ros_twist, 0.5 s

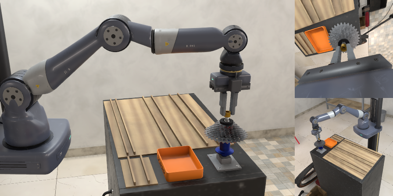R 710 -37 185, -1 0 -100, 97 25 -1, 20. Base. Camera 508 -1065 624, -4 93 -36, 100 4 -1

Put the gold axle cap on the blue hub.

twist: {linear: {x: -0.002, y: 0.000, z: -0.015}, angular: {x: 0.00, y: 0.00, z: 0.00}}
gripper: {position: 0.010}
cmd_vel: {linear: {x: 0.000, y: 0.000}, angular: {z: 0.000}}
